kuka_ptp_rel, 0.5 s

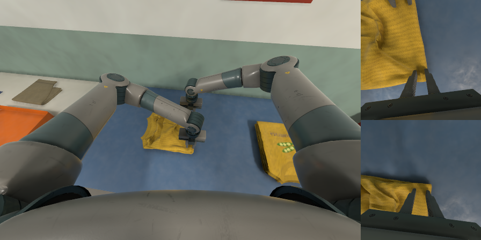R joints 84 17 -116 86 -95 62 -100, 612 -64 41, 0 0 -100, -13 -99 0, 33. L joints 75 6 -111 112 67 -75 104, 397 -59 41, 0 0 -100, -13 -99 0, 26. Torso joints 806. Base. Head 0 56. Camera 128 -1 719, 56 0 -83, 0 -100 0

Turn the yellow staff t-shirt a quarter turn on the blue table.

R: PTP_REL {A1 -0.82, A2 -0.09, A3 -0.21, A4 -0.89, A5 -0.40, A6 -0.53, A7 -0.47}
R: GRIP(35.0)
L: PTP_REL {A1 -0.87, A2 -0.27, A3 -0.41, A4 -1.24, A5 -0.60, A6 0.48, A7 -0.60}
L: GRIP(35.7)
